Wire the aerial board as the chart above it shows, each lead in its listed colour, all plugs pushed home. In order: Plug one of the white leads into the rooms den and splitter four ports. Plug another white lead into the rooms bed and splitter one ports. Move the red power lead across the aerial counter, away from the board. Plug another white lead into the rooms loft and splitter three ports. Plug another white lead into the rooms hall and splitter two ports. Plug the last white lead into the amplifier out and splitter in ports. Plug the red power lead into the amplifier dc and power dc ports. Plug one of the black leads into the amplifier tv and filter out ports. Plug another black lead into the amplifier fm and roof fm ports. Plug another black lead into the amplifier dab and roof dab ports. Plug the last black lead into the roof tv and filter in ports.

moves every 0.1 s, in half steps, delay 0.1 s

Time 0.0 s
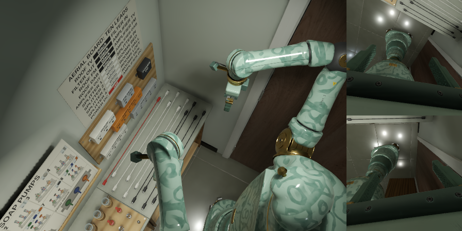C565 R546751383499600500530500595110e618685380 L488732307500600500529500596110e503693238

hold
B501505500
B504518500
B506531500
L492500485 B508538500
B508536500
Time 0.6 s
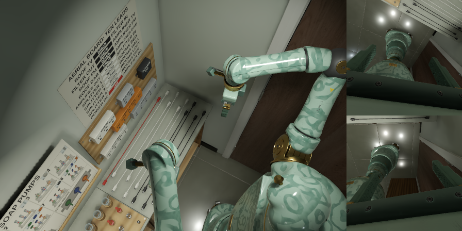C565 R540751373499600500530500595110e612685369 L482732297500600500529500596110e497693227

B505525500
hold
hold
hold
R500498497
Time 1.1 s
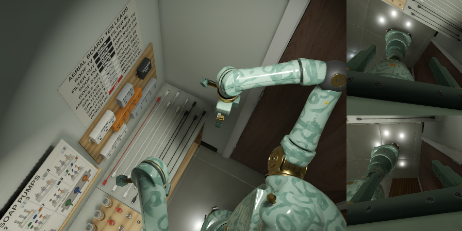C565 R538751368499600500530500595110e609685364 L480732293500600500530500596110e493693222

hold
hold
hold
hold
hold
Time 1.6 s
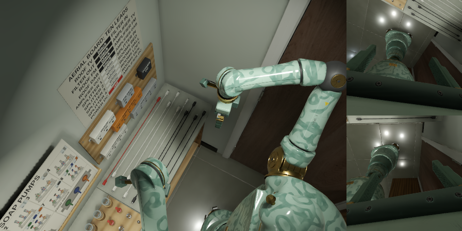C565 R537751367499600500530500595110e609685364 L479732291500600500529500596110e493693222

hold
hold
R500502503
R503508511
R503516520503500500500e504522523
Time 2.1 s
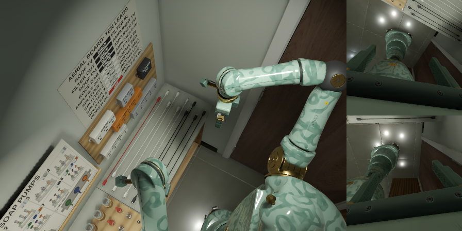C565 R537752368500600500530500595110e609686364 L479732291500600500529500596110e493693222

R501526528506500500500e504534534
R500534535506500500500e503540538
R500542541507500501500e503550544
R496552545509500503500e503564549
R492562547510502504500e499576554
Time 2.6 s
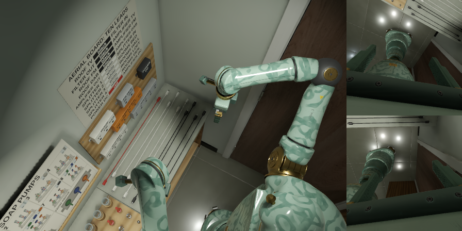C565 R537762378498600506530495595110e610699376 L479732291500600501529499596110e493693222

R487572546510502504500e495586553
R480578542511500505500e492596550
R471584536513502509500e487608546
R463588528515502511500e482618540
R455590518515502514500e473620529
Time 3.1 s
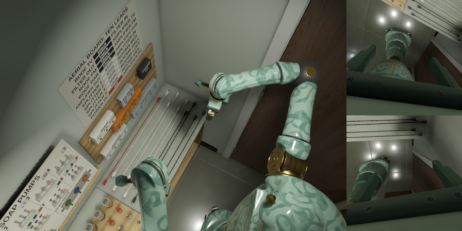C565 R530784390492598516532487594110e606727389 L479732291500600500529500596110e493693222

R446590507515504516500
R438586494515504519500e465628508
R431580480513504521500e460630496
R427568467514506524500e453626483
R425558457512508525500e452618472
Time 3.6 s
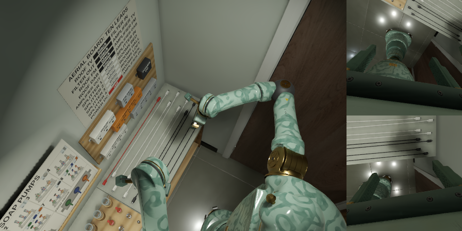C565 R513807387476593528540483590110e596763390 L479732291500600500529500596110e494693222

R426546447509508528500e453610462
R427536440508508529500e455602455
R431524439508508529500e454592449
R437512436507510528500e454580446
R444502437504510525500e457568443
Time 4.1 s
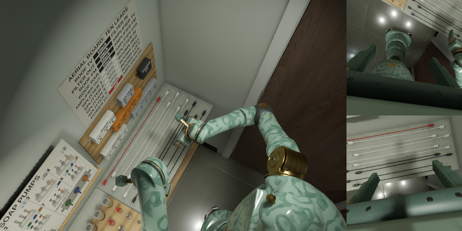C565 R494817372457582537551488585110e582790377 L479732291500600500529500596110e494693222

R451494441502510524500e463556446
R461492448501508523500e469546452
R469488454501506520500e476538458
R476488464502506516500e479528464
R484490474500506511500e485518472
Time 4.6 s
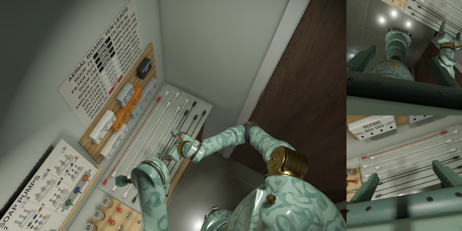C565 R483814358446572542559498580110e573802364 L479732291500600500529500596110e494693222

R490494485499504507500
R496496493
R500498497
hold
hold
Re503506494
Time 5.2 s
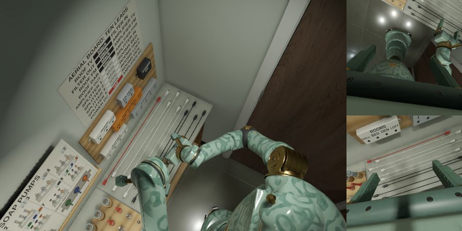C565 R482814356444571543561500579110e572803362 L479732291500600500529500596110e493693222

Re503524467
R499498499e504540440
Re502544428
R501500499501500501500e502542422
R501500499e499536419
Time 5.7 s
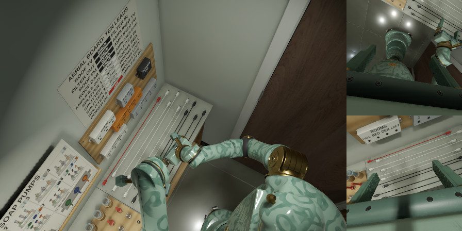C565 R482814356444571542561500579110e573813347 L479732291500600500529500596110e493693222

Re493528420
Re491520431
hold
hold
R501498499500500500500
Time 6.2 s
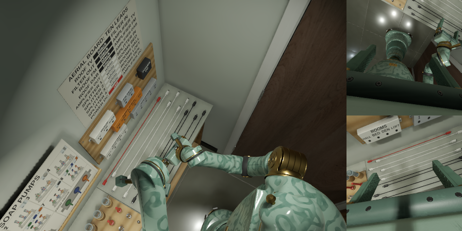C565 R482814356444571543561500579110e571817333 L479732291500600500529500596110e494693222

hold
hold
R500500500
R500500500 L503504503501500499500
L506510511505500494500
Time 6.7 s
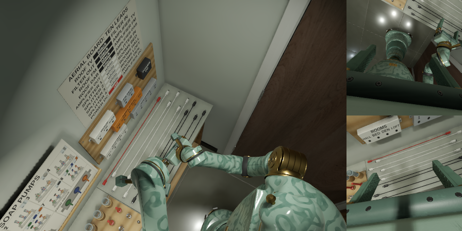C565 R482814356444571543561500579110e571817333 L479732291500600501529499596110e493693222

L509514517510500493500
L514518524512498490500e484518496
L519524529518496484500e480522495
L525526537520494478500e474532492
L533524544525492474500e470540494
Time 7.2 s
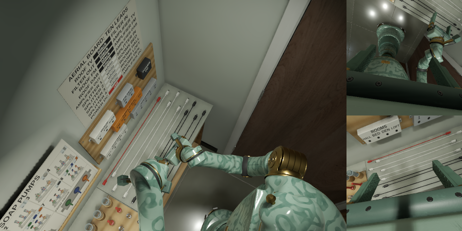C565 R482814356444571543561500579110e572817333 L483738298511599513526485595110e488700221

L538522550529488466500e467548491
L546514554531484461500e466558487
L550502555534480452500e464564488
L551488556535476442500e466570484
L548472554535470434500e467576480
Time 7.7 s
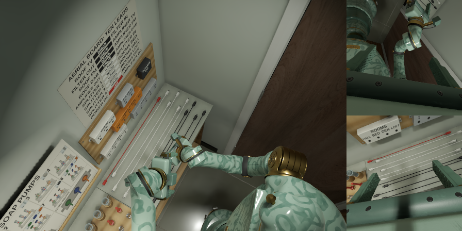C565 R482814356444571543561500579110e572817333 L494741312541581543500453588110e479715219

L538454547531466425500e470584477
L523436540530462416500e474588475
L502424530527460404500e478598474
Re498500496 L476414516523460393500e485604469
L445412500519462386500
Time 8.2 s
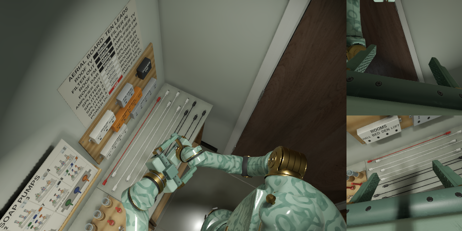C565 R482814356444571543561500579110e571818333 L500726324561521577434460563110e473739212

L415422483517466379500
L387440468516468375500
L361462452516470372500
L344494436517474368500
L336528421520476368500
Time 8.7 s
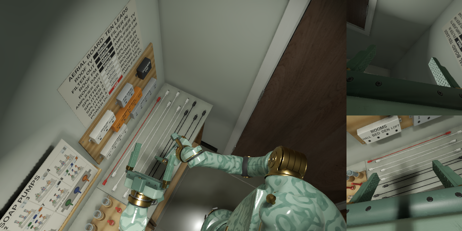C565 R482814356444571543561500579110e571817333 L470710316515457589422550537110e475766201

L341562409520478371500
L352594400523478373500e547590453
L370618393526478379500e551582454
L392638388526476385500e556574454
L417654384525472392500e559564454
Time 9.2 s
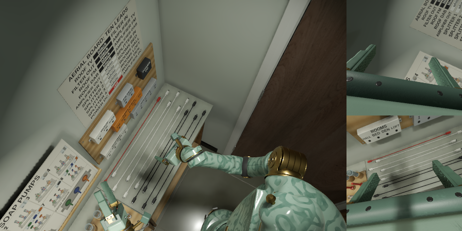C565 R482814356444571543561500579110e571817333 L430734288444466575508588546110e488788187

L444658384524470399500e561556456
L469658386522470406500e559548457
L492652391520468414500e558538458
L509642394516466422500e555532461
L523628399513466430500e551524463
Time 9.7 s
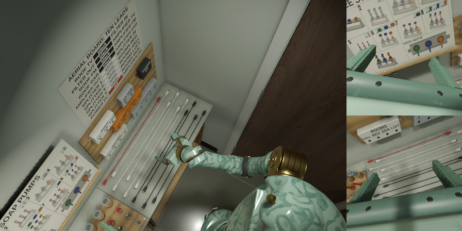C565 R482814356444571543561500579110e572817333 L421777257417518552554543572110e504800174

L534616405511466439500e547518464
L538598412510466446500e543514469
L540584419507468452500e539510473
L540570431504472460500e533506476
L538558439503476467500e528504479
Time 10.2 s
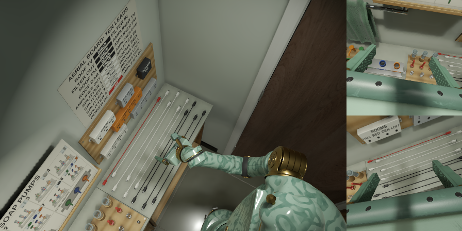C565 R482813356444571543561500579110e572817333 L431804232423556531543508590110e516804165

L532544448501478473500e524502484
L526532461499484480500e517500488
L519522474500488486500e511500491
L512512484500492492500e506502497
L505504494
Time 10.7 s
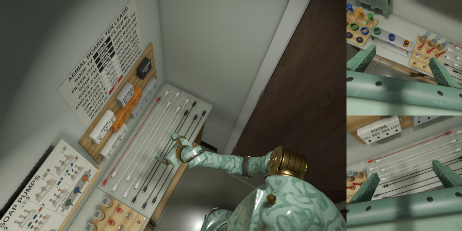C565 R482814356444571543561500579110e572817333 L438814221432570520528500596110e521804162

hold
hold
hold
B502495497
B505484491
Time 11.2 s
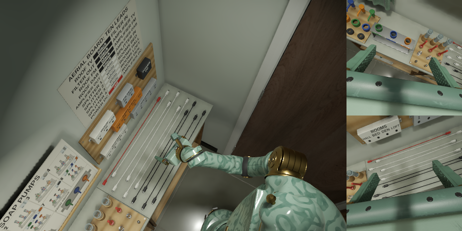C565 R482813357444571543561500579110e572817334 L438815222432571520528500596110e521804163

B508472485
B511461479
B514452474
B515447471
B516443469
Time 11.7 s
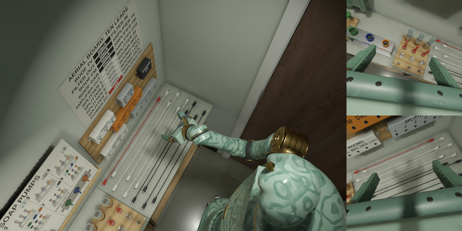C565 R492814389448571548568500574110e580817357 L437815258434571526536500593110e514804192

B516443469
B516445470
B514451473
L501500496 B512460478
B509471484
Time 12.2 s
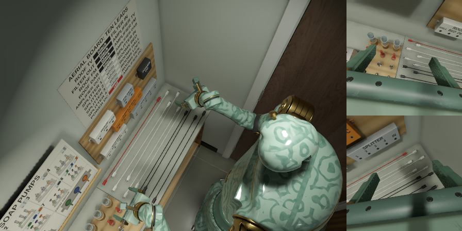C565 R508814424453571552575500567110e590817381 L440815299437571532545500589110e510804222

B505484491
hold
hold
hold
hold
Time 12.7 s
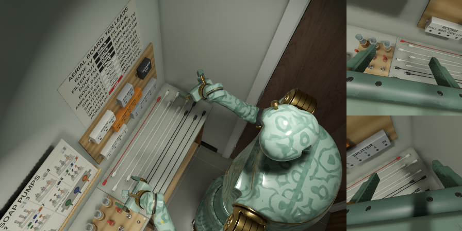C565 R511813431454571554576500565110e594817389 L440815307438571534547500588110e509804233

hold
hold
hold
hold
hold
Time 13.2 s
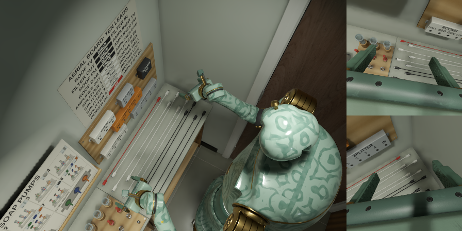C565 R511814431454571554576500565110e594817389 L441815308438571534547500588110e509804233

hold
E507497
E530485
E561470
E587457
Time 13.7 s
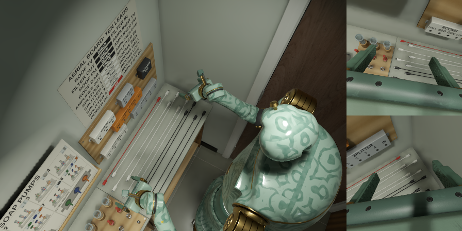C565 R511814431454571554576500565110e594817389 L441815308438571534547500588110e509804233

E597452
E584458
E554473
hold
hold
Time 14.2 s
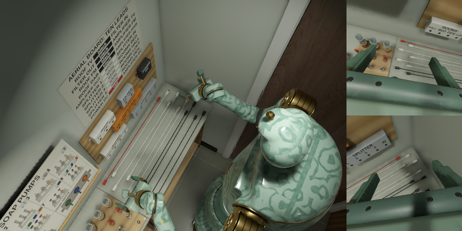C565 R511814431454571554576500565110e594817389 L441815308438571534547500588110e509804233

hold
hold
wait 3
Re494502485
Re491504475
hold
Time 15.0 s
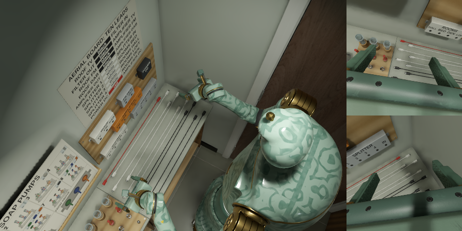C565 R511814431454571554576500565110e593818387 L441815308438571534547500588110e509804233

hold
hold
hold
R500504500e499506498 L500504500
R500514500e499516498 L500514500e500516500
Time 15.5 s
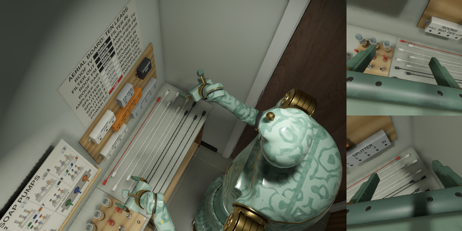C565 R511814431454571554576500565110e593818386 L441815308438571534547500588110e509805233

R500526500e498528501 L500526500e500528500
R500534500e498536501 L500534500e498536501
R500542500e500542500 L500542500e500542500
R500550500e504544500 L500550500e503544498
R500552500e505542501 L502552499e503544498
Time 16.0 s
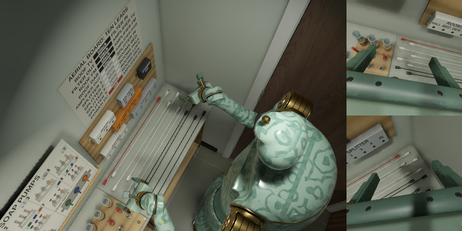C565 R511824431454571554576500565110e593828386 L440825308438571533547500588110e509815232

R502544499e501542502 L503546501e500542500
R502540499e497542499 L500540500e498542501
R500540500e497542499 L500538500e497542502
R500540500e497542502 L500540500e498542501
R501540502e497542502 L500542500e497542499
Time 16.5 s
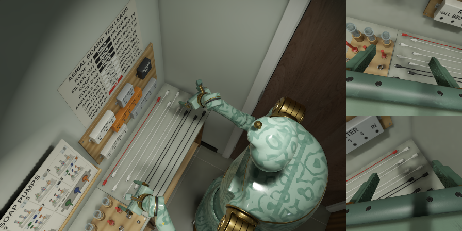C565 R511836431454571554576500565110e594840386 L441837308438571534547500588110e509827232

R501540502e496542500 L500540500e496542500
R500540500499500498500e496544500 L500538500499500498500e496542500
R500540500e497542499 L500540500e497542499
R500538500e497542499 L500538500500500500500e499540498
R502538499e499542498 L502538499e499540498
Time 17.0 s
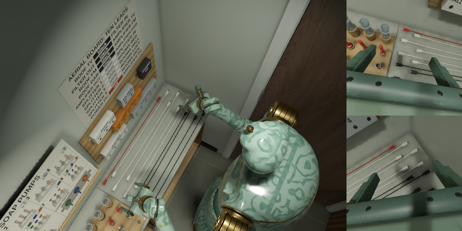C565 R511848431455571553576500565110e593852386 L440849308438571533547500588110e508838232

R502538499e500542500 L502538499e499540498
R500538500e498542501 L500538500e497540499
R500538500e498542501 L500538500e497540499
R500540500e500542500 L500540500e499540498
R500536500e497542499 L500538500e497540499
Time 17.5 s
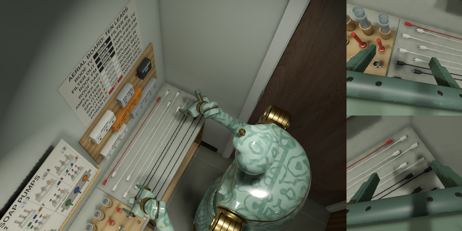C565 R511859431455571553576500565110e592864386 L441860308438571533547500588110e508850232

R500536500e497542499 L502536499e497540499
R500534500501500502500e497542499 L502532499e497540499
R502526499e492542498 L500526500e493540499
R502514499e489530497 L500516500e494528501
Re495512499 L500504500501500502500
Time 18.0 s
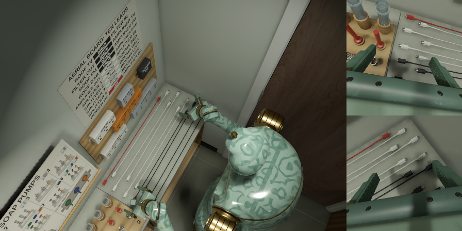C565 R511868431454571554576500565110e590875386 L441869308438571533547500588110e506860232

hold
hold
hold
hold
R495504507500504500460 L495506507500494500460
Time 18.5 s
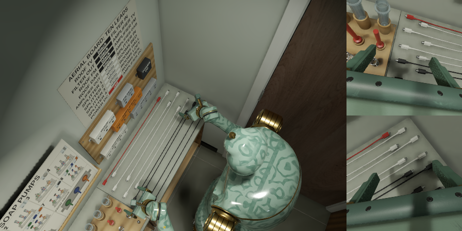C565 R511868431454571554576500565110e590875386 L440869308438570534547500588110e507860232

R488506519499510503460 L487508517502486499460
R477510529499518503460 L475510528502478499460
R472514536499522503460 L470516536502472499460
R470516540499524503473 L467516539503468501461
R470516545499526503500 L466516542503466501500
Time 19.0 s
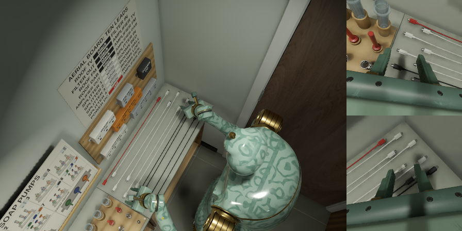C565 R506871438461570559585502553028e582874387 L435872315433571522530498595029e505867250

R468516546499526503500e457490518 L466518545504466500500
R467516544499526503500e457488518 L466518545504466500500
R469516543500526504500e455486514 L466516542503466501500
R468514541500526504500e455484514 L468516541503464501500
R468516541499526503500e452480516 L469518543503464501500
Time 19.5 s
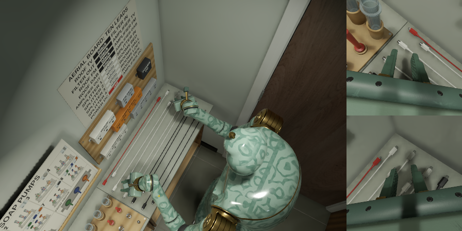C565 R497875451475570567595505530028e569870392 L425877327429570501497495600029e502869275

R469516543499526503500 L467518544504466500500
R469516543500526504500 L468518541504466500500
R469516538499526503500 L469518538503466501500
R473516534500524500500 L471518535502470499500
R476514527500522500500 L476518527499472498500
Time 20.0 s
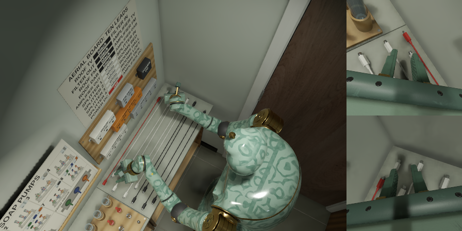C565 R488880462492571570600507505028e555862396 L416883338432571480465493594029e497861297

R479514519499522498500 L480516521497474499500
R481516515500522496500 L481516515497478499500
R482516513501520495500 L483518510496478498500
R484516509499520494500 L484518509495478496500
R488514507499518494500 L487516510495482496500
